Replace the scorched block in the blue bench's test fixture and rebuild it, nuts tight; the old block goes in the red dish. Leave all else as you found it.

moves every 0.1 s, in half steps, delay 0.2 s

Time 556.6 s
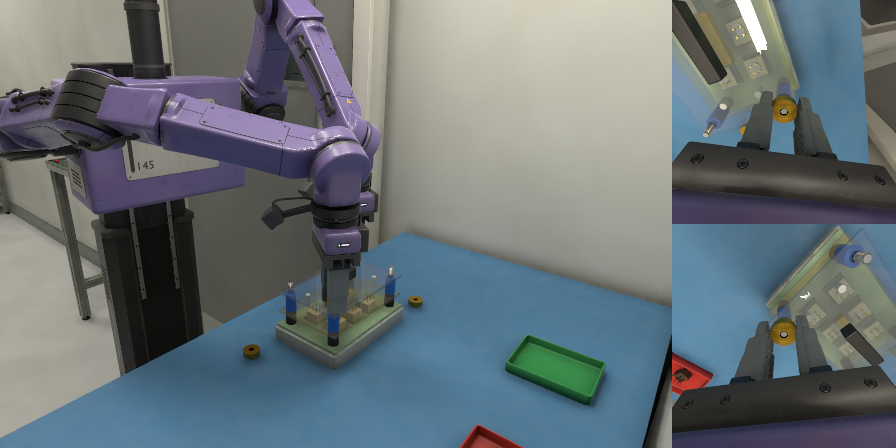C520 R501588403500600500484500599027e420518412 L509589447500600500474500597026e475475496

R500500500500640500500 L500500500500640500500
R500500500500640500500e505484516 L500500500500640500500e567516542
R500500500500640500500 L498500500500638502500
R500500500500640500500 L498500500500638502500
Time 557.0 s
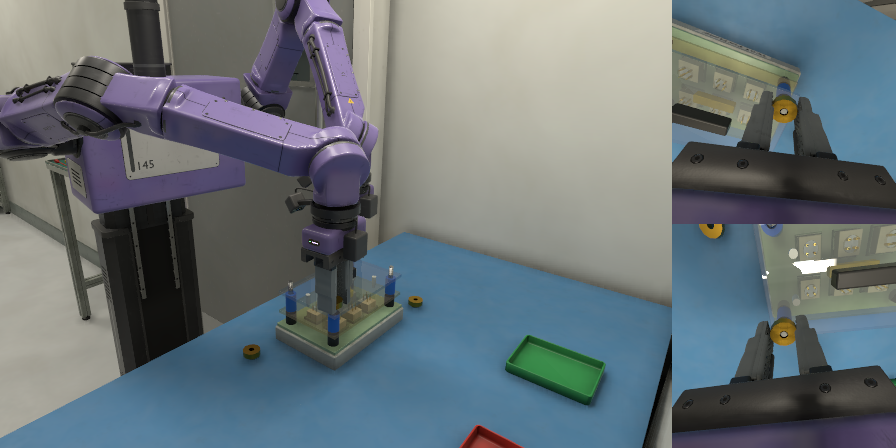C520 R501589402500600500566500575027e420515414 L509589447501600500558499581026e485475502

R500500500500640500500 L498500500500638500500
R500500500500638500500e507488516 L498500500500640500500
R500500500500622500512 L500500500500622502513
R500500500500540500500 L500500500500540502500
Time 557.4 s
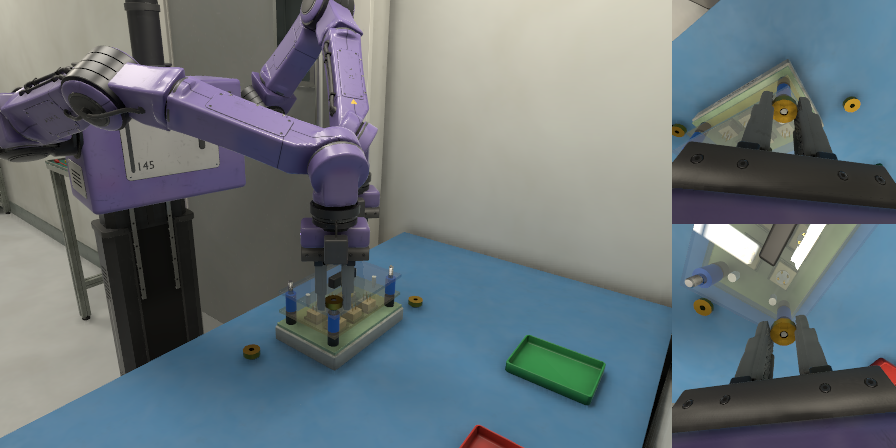C520 R501589402500600500600500494027e422512418 L509589447501600500600499505026e497479510

R500500500500446500500 L500500500500446500500e481488489
R498500500500382500500 L498500500500382500500
R498498498500364500500 L496498500500362500500
R498500500500360500500e491516479 L498498500500360500500
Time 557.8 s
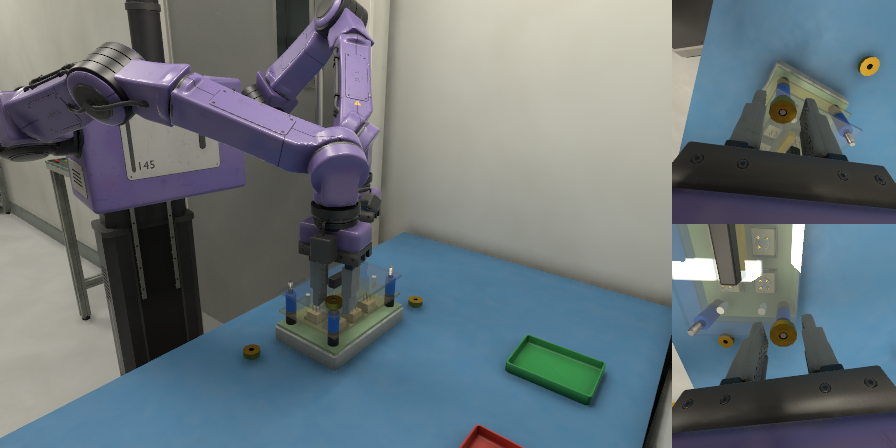C520 R502589403500600500592500462039e422511419 L509589447500600500596500471039e502482513

R500500500500360500500 L500498500500360500500
R500500500500360500500 L502500500500360500500
R500500500498362500500e491518481 L500500500500360500500
R500500500500362500500 L500500500500362500500
